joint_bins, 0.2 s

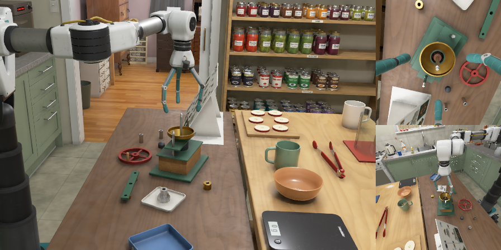R joints 92 22 -87 82 91 -93 -96, 656 -58 243, 0 1 -100, -92 40 0, 114, tips 0 -63 200, 55 32 200, -55 32 200. Torso joints 473. Base. Camera 564 -1395 700, 8 93 -37, 100 -8 3

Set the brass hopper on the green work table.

128 128 128 128 128 128 128 167 128 128 128 128 128 128 128 128 128 128 128 128 128
